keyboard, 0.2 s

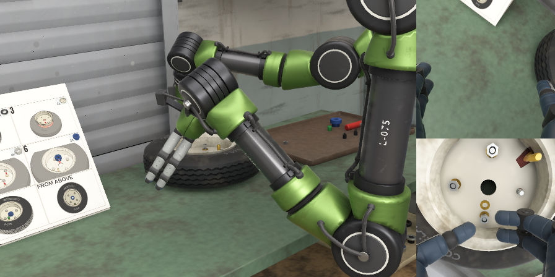R -65 412 1393, 0 100 0, 11 0 -99, 21, tips 0 -20 129, 12 18 130, -12 19 131. L -84 353 1049, -46 81 37, 37 -20 91, 126, tips 0 75 146, 12 -74 146, -12 -74 146. Base. Camera 505, -1 29 96, 100 4 0

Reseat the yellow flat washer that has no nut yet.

R> d2 f12 q2
